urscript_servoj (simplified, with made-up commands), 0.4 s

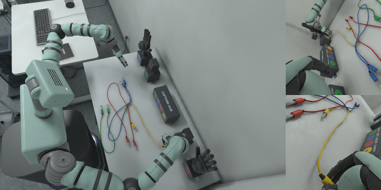R joints 77 53 -45 68 125 -103 -32, 621 -246 844, 5 -24 -97, 0 97 -24, 8, tips 13 29 104, 17 50 105, 4 50 105. L joints 50 95 -24 106 140 -68 -37, 519 320 969, 29 0 -96, -27 96 -8, 81, tips 13 10 103, 18 -89 104, 3 -90 105. Torso joints 150. Base. Camera 330 -427 1872, 23 45 -86, 94 -32 8
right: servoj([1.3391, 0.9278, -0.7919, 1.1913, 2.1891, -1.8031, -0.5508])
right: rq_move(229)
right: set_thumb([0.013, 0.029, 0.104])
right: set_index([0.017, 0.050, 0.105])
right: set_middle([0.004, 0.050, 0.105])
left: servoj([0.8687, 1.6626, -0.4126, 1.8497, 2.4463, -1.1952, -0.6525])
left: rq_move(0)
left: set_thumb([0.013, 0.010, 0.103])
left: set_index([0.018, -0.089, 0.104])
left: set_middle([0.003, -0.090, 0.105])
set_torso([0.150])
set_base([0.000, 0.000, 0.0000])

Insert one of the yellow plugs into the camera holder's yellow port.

right: servoj([1.3814, 0.8759, -0.8010, 1.0740, 2.1903, -1.8349, -0.5934])
right: rq_move(255)
right: set_thumb([0.014, 0.049, 0.096])
right: set_index([0.017, 0.037, 0.100])
right: set_middle([0.003, 0.044, 0.103])
left: set_middle([0.003, -0.089, 0.105])
